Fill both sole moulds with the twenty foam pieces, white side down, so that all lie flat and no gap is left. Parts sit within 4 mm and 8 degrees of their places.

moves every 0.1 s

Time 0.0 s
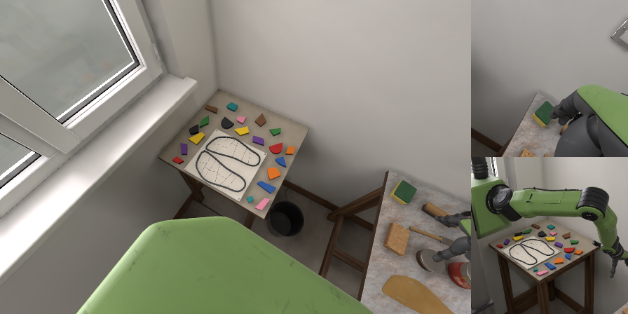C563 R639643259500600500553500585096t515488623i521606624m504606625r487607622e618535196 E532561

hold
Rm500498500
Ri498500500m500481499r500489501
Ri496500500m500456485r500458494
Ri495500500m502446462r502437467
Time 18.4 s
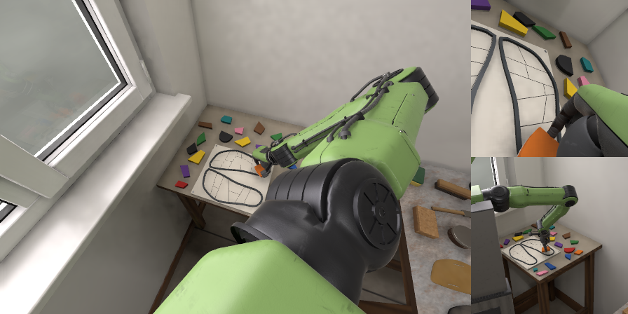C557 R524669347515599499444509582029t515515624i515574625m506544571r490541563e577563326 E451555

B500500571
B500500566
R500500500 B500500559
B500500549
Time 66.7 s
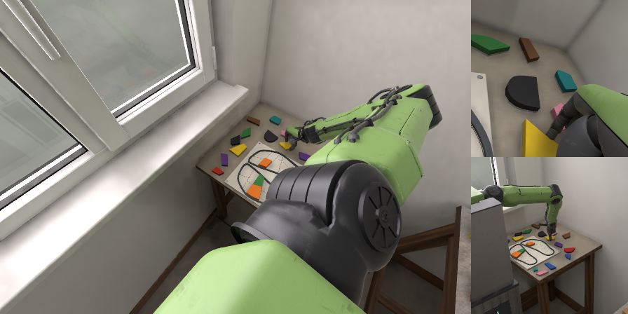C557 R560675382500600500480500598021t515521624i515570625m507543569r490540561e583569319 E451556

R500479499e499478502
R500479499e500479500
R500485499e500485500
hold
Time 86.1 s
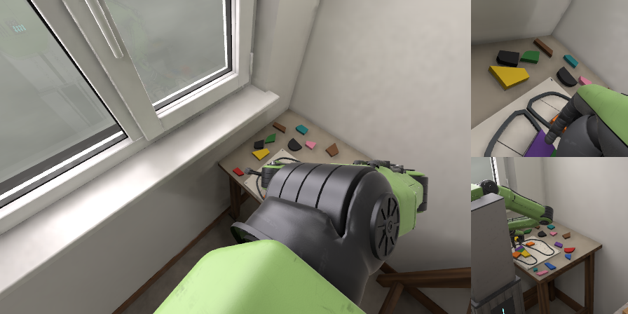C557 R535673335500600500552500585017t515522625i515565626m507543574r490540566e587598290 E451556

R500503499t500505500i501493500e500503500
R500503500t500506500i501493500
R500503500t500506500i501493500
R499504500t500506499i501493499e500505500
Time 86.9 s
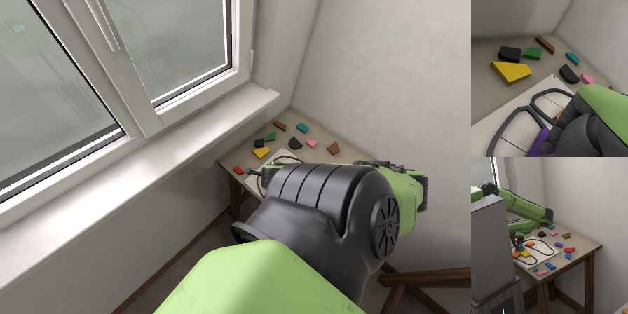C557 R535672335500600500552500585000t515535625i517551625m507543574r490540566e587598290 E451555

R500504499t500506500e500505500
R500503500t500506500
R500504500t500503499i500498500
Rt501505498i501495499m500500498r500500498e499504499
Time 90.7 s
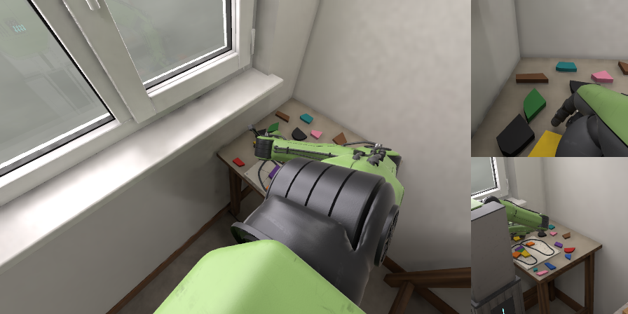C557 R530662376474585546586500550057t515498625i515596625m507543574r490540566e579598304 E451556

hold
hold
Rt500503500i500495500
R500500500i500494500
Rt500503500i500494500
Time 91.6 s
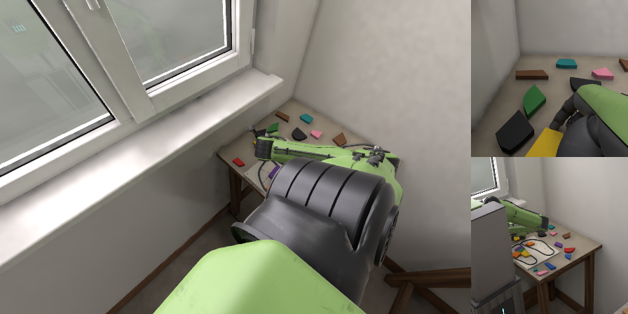C557 R530663376473585545586500550047t515503624i515586625m507543574r490540566e579599304 E451556

Rt500505500i500498500m500500499r500500499
Ri500497500m500500498r500500498
Rr500500497
Rm500500498
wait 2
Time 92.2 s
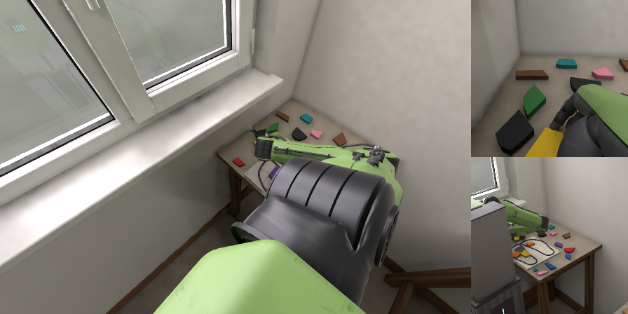C557 R529663376473585545586500550045t515505624i515586625m507543571r490540563e579599304 E451556

R500497500
R500491500e500492500
R500483500e499483499
R500478500e500478500
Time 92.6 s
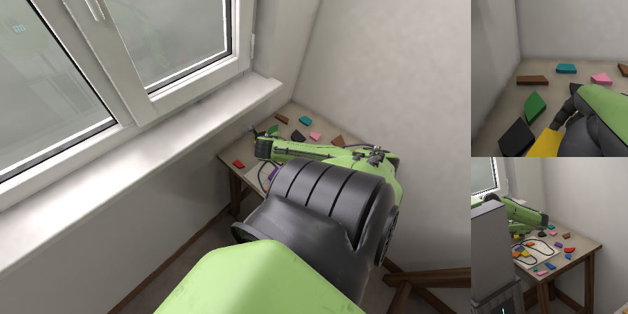C557 R529663376473585545586500550045t515505624i515585625m507543571r490540563e579600304 E451556

R500478499e500479500
R500484500e500484500
R500492500
hold
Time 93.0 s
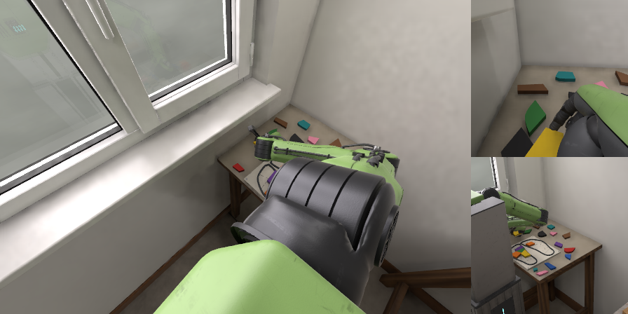C557 R529663376473585545586500550045t515505624i515585625m507543571r490540563e579599304 E451555

R500500500
hold
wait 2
B500500494
B500500481
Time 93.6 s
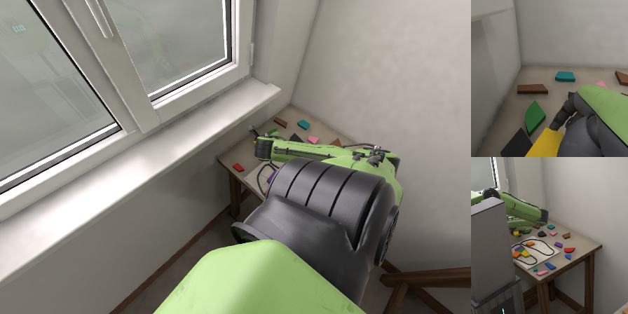C557 R530663376473585546586500550044t515505624i515585625m507543571r490540563e579599304 E451556

B500500465
R502500499 B500500452
B500500443
B500500435
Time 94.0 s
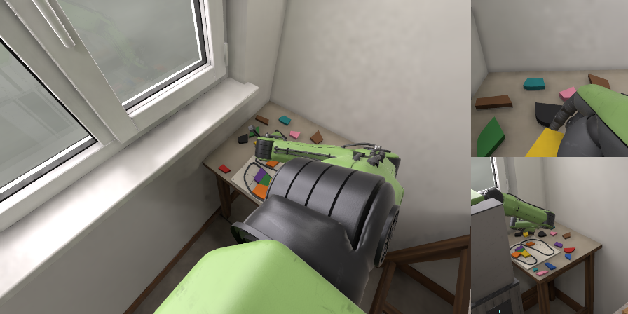C557 R530663376474585546586500550044t515505624i515585625m507543571r490540563e579599304 E451556

B500500430
B500500428
R501499500 B500500430
B500500436
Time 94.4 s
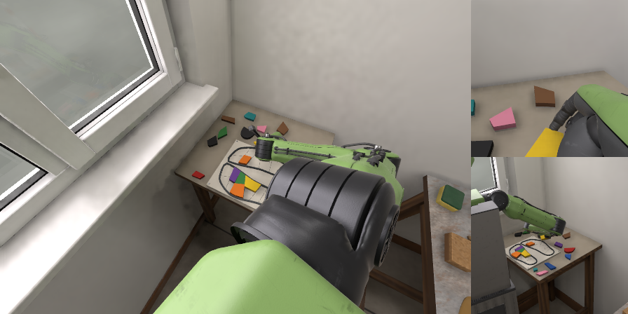C557 R530663376473585546586500550044t515505624i515585625m507543571r490540563e579598304 E451556

B500500443
B500500454
R499499500 B500500467
R498500500 B500500480
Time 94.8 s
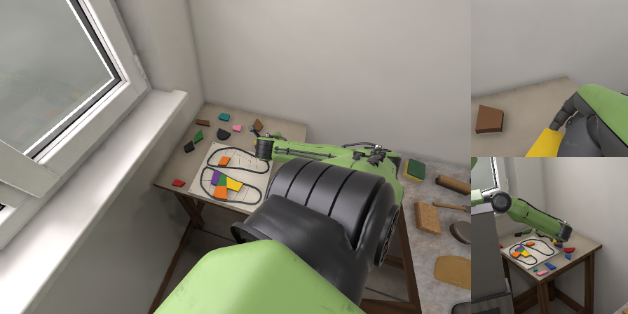C557 R530663376473585546586500550044t515505624i515585625m507543571r490540563e579598304 E451556

R498500500
hold
R499499500
hold
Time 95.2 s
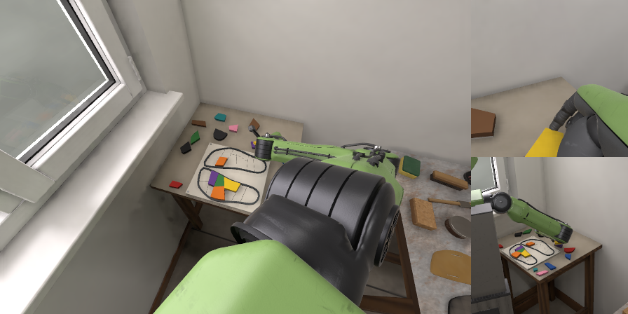C557 R530663376473585546586500550044t515505624i515585625m507543571r490540563e579599304 E451556

hold
R488496495499492500500
R475494490499483501500
R469496487498478501500
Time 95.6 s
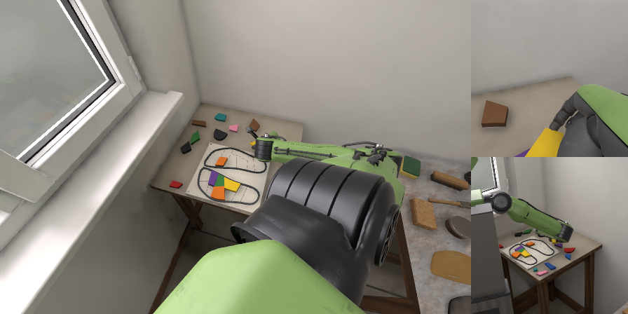C557 R524661374467585541579501561044t515505624i515585625m507543571r490540563e580597304 E451556

R466500485497475500500
R463501483498474500500
R463501482499474501500
R464501482500474501500
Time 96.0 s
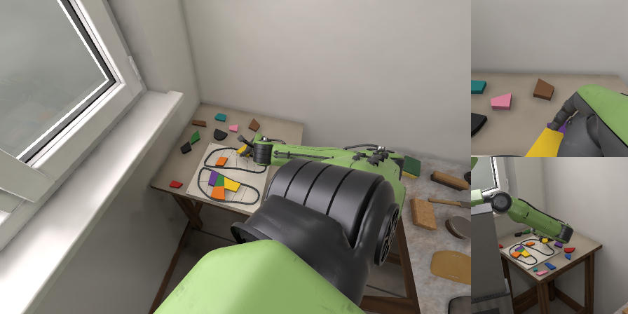C557 R508661366455586523551503586044t515505624i515585625m507543571r490540563e581598302 E451556

R466502482502476501500
R474505485502481501500
R483509489501487501500
R490511494501492501500
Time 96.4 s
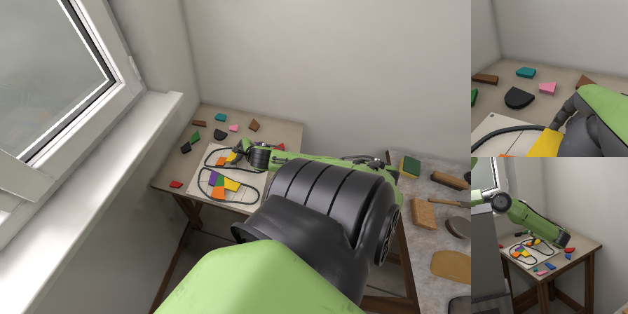C557 R496664359449585511524501597044t515505624i515585625m507543571r490540563e579604297 E451556

R495510497500496501500
R499506498
hold
R501500500500500500500
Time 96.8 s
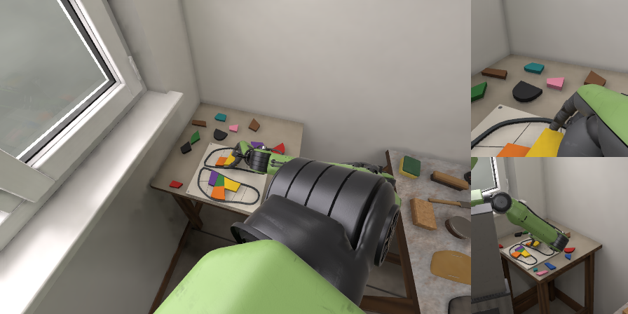C557 R495666358448585509520502598044t515505624i515585625m507543571r490540563e578607295 E451556

R500500500
R500501500
R500503500e500503500
R500507500e500507500
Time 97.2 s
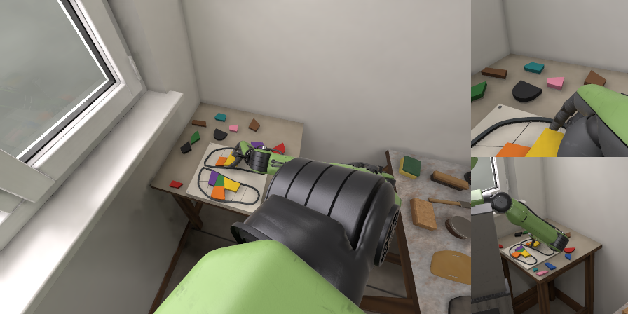C557 R495667358448585509520501598044t515505624i515585625m507543571r490540563e578607295 E451555

R500508500e500508500
hold
hold
hold
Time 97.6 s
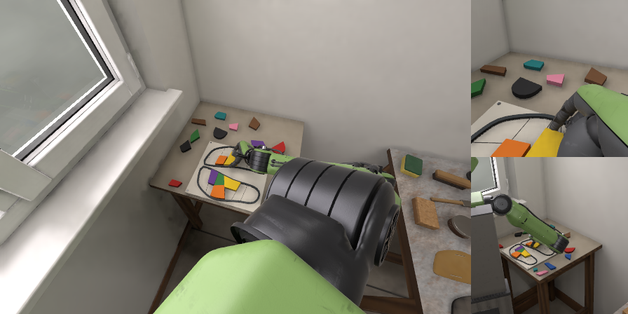C557 R495666359448585509520501598044t515505624i515585625m507543571r490540563e578607295 E451556

hold
R498500503
R497500505501500501500
R498500504
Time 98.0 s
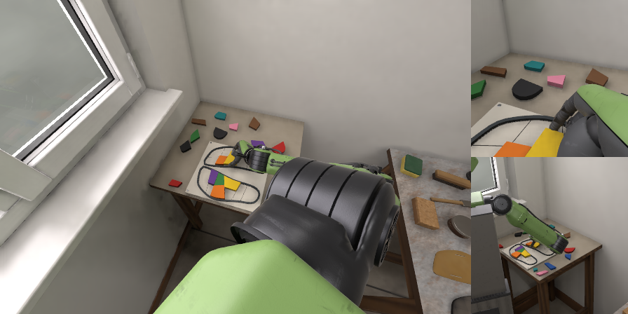C557 R494667360447585510520501598044t515505624i515585625m507543571r490540563e577607295 E451556

hold
R499499500
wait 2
R500502500
R500504500e500504501
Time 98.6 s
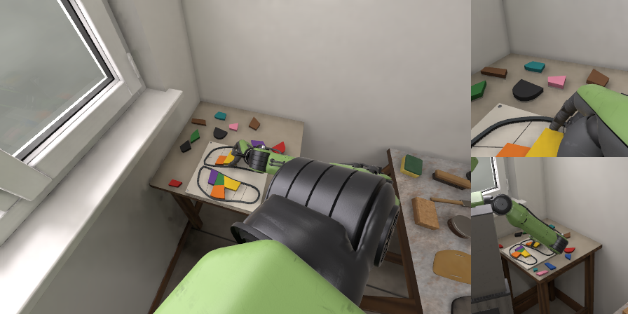C557 R494667360447584510520501598044t515505624i515585625m507543571r490540563e577608295 E451556

R500504500e501505501
hold
hold
hold
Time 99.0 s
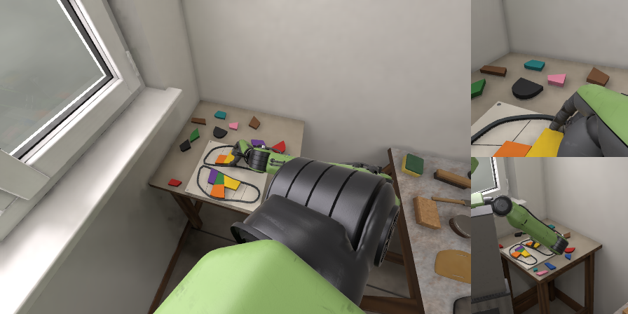C557 R494666360447584510520501598044t515505624i515585625m507543571r490540563e577607295 E451556

Rt500502500i501498500
Rt500499500i500499500
Rt500498500i500502500
Rt500497500i500503500
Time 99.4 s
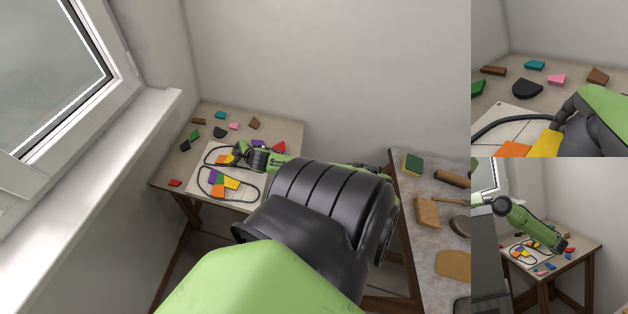C557 R494666360447584510520501598046t515503624i515586625m507543571r490540563e577607295 E451556

Rt500496500i500505500
Rt500496500i500507500m500500501r500500501
Rt500498500i500505500m500500502r500500502
Rm500500503r500500502
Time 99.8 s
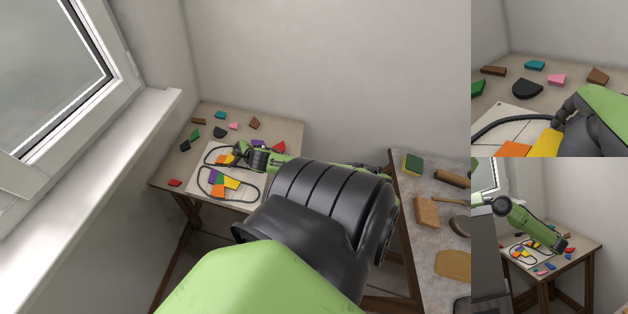C557 R494666360447584510520501598054t515500624i515593625m507543572r490540564e577608295 E451556

Rt500501500r500500502
hold
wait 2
R500492500501500499500
R501484503501502498500
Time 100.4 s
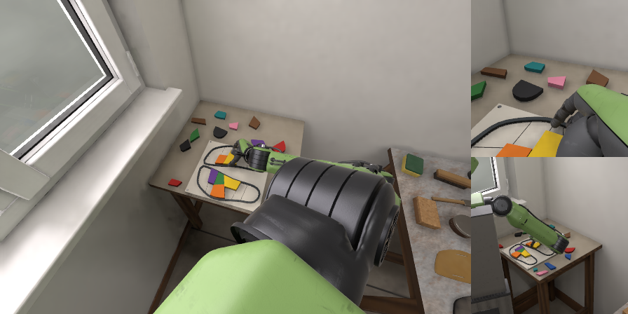C557 R494664360448585511520500598053t515501624i515593625m507543574r490540566e577607296 E451556

R506482514502507495500
R511483527503513490500t500503500i500498500
R515489542503517486500t500502500
R518495554502518484500t500503500i500496500
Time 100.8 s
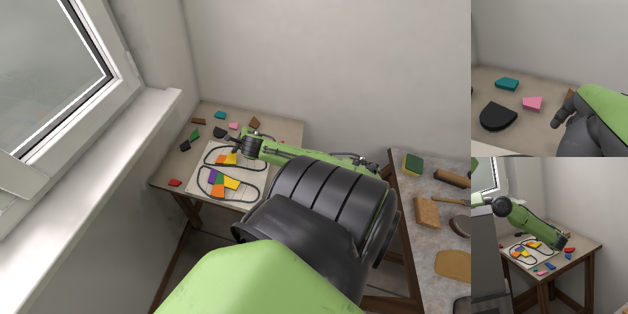C557 R500659375466591523539491592050t515502624i515591625m507543574r490540566e573607302 E451556

R520497559499518484500t500505501i500496501m500500499r500500499
R523496560496518485500t500504500i500496500m499500501r500500501
R526496559494516486500t500504500i500497500m499500500r500500499
R528497556492514489500t500501500i500499500m500500501r500500501
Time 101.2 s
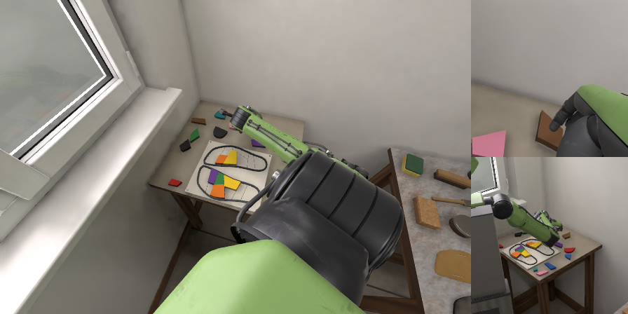C557 R511658401492597521558487580043t515507624i515587625m506543574r490540566e553613313 E451556

R527502546489513491500
R524507533487511494500t500499500
R518510519488508497500
R513510509490506498500
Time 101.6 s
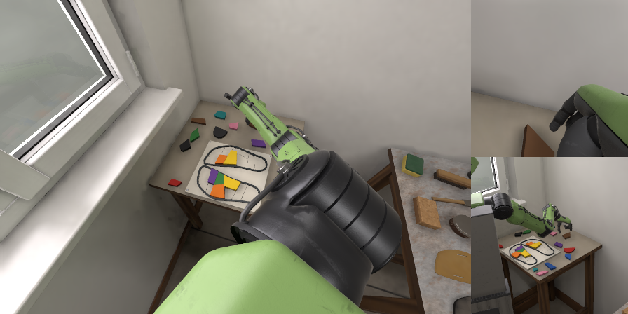C557 R520662413501600504569497572043t515507624i515587626m506543574r490540567e536608325 E451556

R507506503494503499500
hold
R501500499
hold
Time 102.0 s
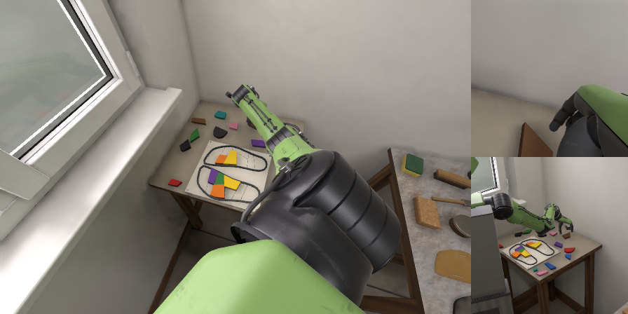C557 R521663413502600500570499571044t515507624i515587626m506543574r490540567e533607327 E451556

hold
hold
R500507500501500501500
R501514500502500502500
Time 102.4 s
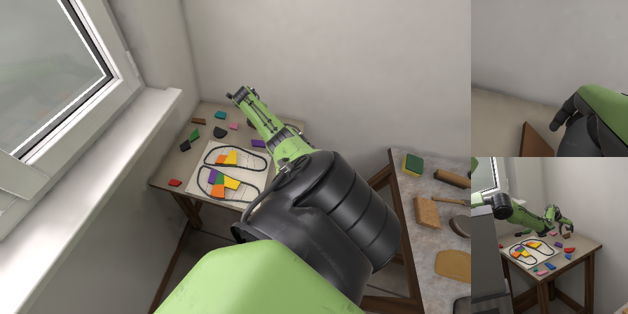C557 R521665413501600501570499571044t515507624i515587626m506543574r490540567e533607327 E451556

R500515499501500502500
R500512500
R500507500500500501500
hold
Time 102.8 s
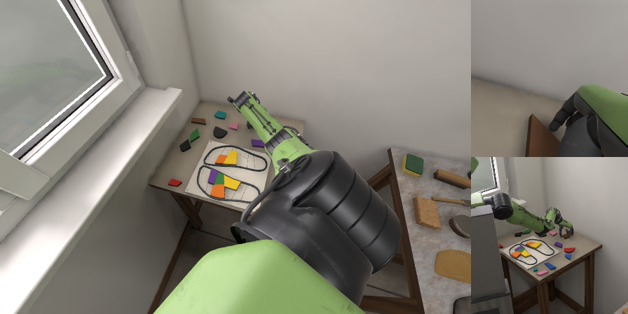C557 R521669413499600501570500571044t515507624i515587626m506543574r490540567e532608326 E451556

hold
Rt500504500i500497500
Rt500505500
Rt500505500i500496500
Rt500504500i500496500
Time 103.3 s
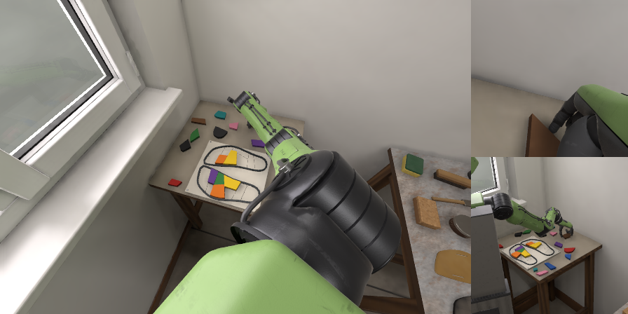C557 R521669413499600501570500571037t515511624i515583626m506543574r490540567e532608326 E451556

Rt500504500i500496500
Ri500496500
Rt500503500i500495500
Rt500499500i500500499
Rt500502500i500498500m500500499r500500498
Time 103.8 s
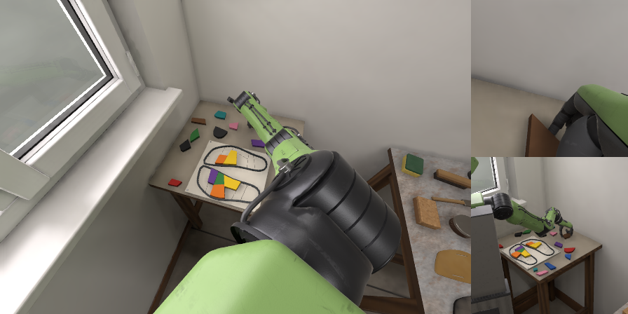C557 R521669413499600501570500571033t515513624i515580625m506543574r490540567e532608326 E451556

Rm500500497r500500497
Rt500503500i500497500
Rt500503500i500497500m500500498r500500498
Rm500500499
Rt500503500i500497500m500500499
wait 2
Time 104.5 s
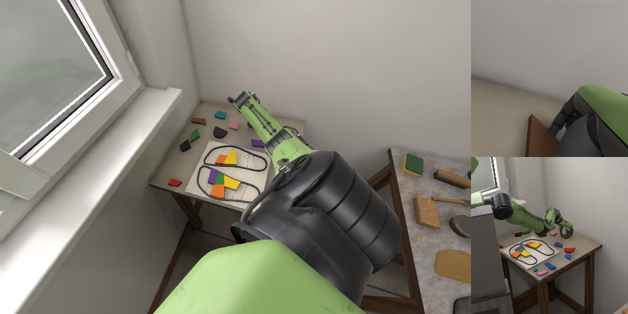C557 R521669413499600501570500571031t515514624i515579626m506543571r490540563e532608326 E451556

hold
hold
R500492499500500499500
R499485498501500498500
R496483492501499497500
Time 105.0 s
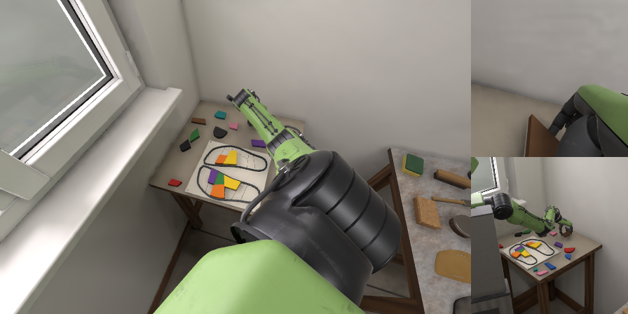C557 R521665412501600502570498571031t515515624i515579626m506543571r490540563e533608326 E451556

R493483483501497496500
R489481474502495496500
R487481466502494496500t500504500i501496500
R484488456501492497500
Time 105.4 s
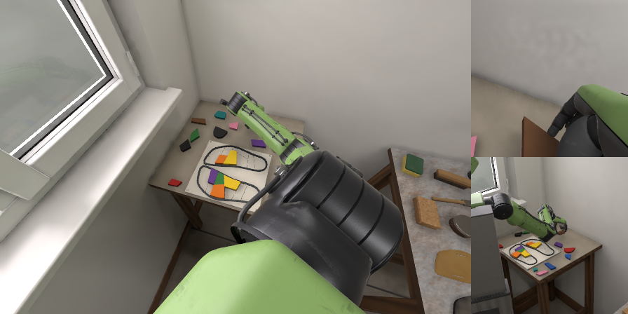C557 R516657400506600506564492577030t515516625i515577626m506543571r490540563e542611320 E451556

R483497447500491499500
R484501443500490500500i500496499
R485501441499489501500
R486501441498489502500
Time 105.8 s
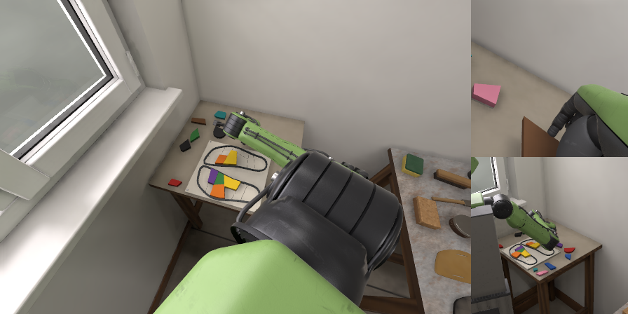C557 R511657378506600507552491585029t515516625i515577625m506543571r490540563e555615309 E451556

R487503443497490503500
R489507453496491504500
R492512465496492503500
R495515479497494502500
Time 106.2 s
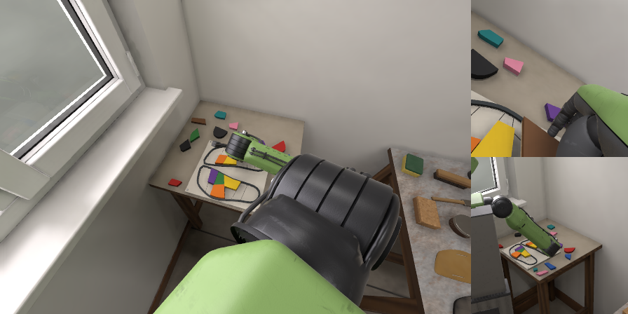C557 R506660357500600503539497592029t515516625i515576625m506543571r490540563e563617299 E451556

R497514491497497502500
R498509496
hold
hold
hold
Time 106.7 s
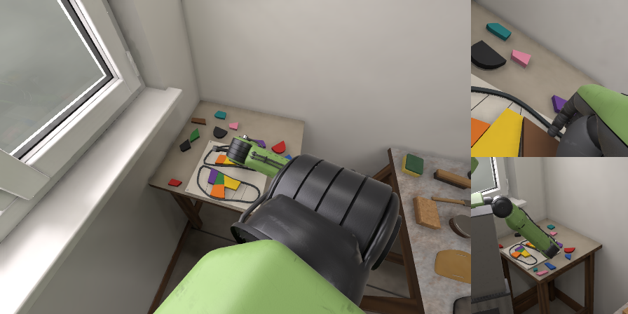C557 R506663355498600501538500593029t515516625i515576625m506543571r490540563e563618296 E451556

R500500501502502504500
R500500501504504507500
R500500501505505509500
R500500500504505509500
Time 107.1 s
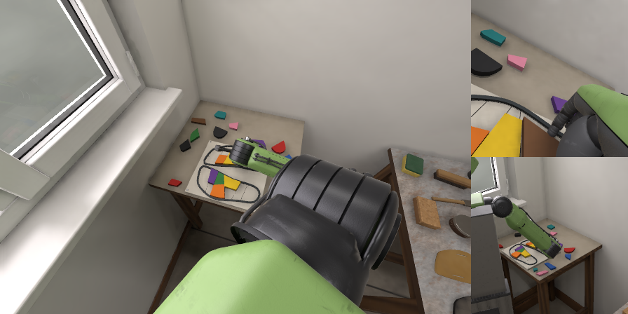C557 R506663355492600505541499591029t515516625i515576625m506543571r490540563e566616295 E451556

R500500500
hold
hold
hold
